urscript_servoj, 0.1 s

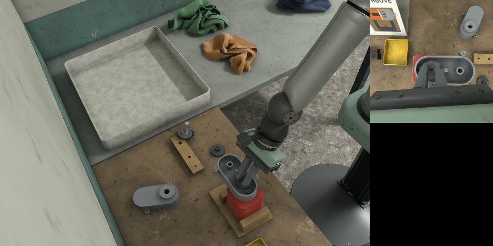R joints 9 19 6 125 22 8 149, 549 -10 178, 49 6 -87, 12 -99 0, 12. Torso joints 540. Camera 832 335 987, -23 -57 -79, -87 48 -9
servoj([0.1571, 0.3242, 0.1119, 2.1808, 0.3839, 0.1410, 2.5968])
rq_move(227)
set_torso([0.540])

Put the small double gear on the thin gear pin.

servoj([0.1686, 0.3348, 0.1251, 2.1846, 0.3901, 0.1259, 2.5879])
rq_move(255)
